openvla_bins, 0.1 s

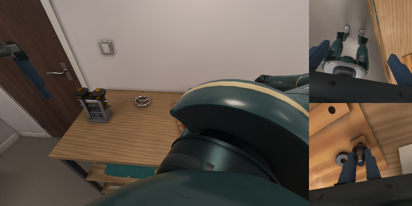R 505 62 672, 0 74 67, 98 13 -14, 17. L -242 12 183, 0 75 66, 58 -54 61, 110. Base. Head -54 41. Camera 574, 0 -75 -66

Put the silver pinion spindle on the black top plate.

118 123 124 128 127 127 1 128 128 128 128 128 128 255 128 128 128 128 128
